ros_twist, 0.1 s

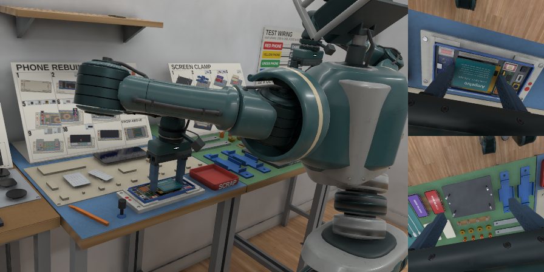R 312 -272 271, 0 0 -100, 0 100 0, 110. L 343 231 30, 0 1 -100, 0 100 1, 72. Base. Camera -346 793 460, 68 -67 -31, -67 -73 11

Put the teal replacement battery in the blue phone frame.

right_twist: {linear: {x: 0.000, y: 0.000, z: 0.000}, angular: {x: 0.00, y: 0.00, z: 0.00}}
right_gripper: {position: 0.110}
left_twist: {linear: {x: 0.000, y: 0.000, z: 0.000}, angular: {x: 0.00, y: 0.00, z: 0.00}}
left_gripper: {position: 0.070}
cmd_vel: {linear: {x: 0.000, y: 0.000}, angular: {z: 0.00}}
